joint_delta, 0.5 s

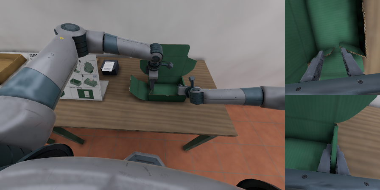R joints 76 42 -114 112 5 -61 101, 685 -190 28, 79 10 -60, 13 -99 1, 10. L joints 89 18 -104 96 79 -75 -3, 617 26 86, 14 0 -99, -98 -10 -14, 50. Torso joints 705. Base. Head 9 54. Camera 120 11 641, 58 9 -81, 16 -99 0

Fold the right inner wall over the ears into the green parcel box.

R478486493473472492524497 L498498498495502499495501 T498 B500500500 E500500
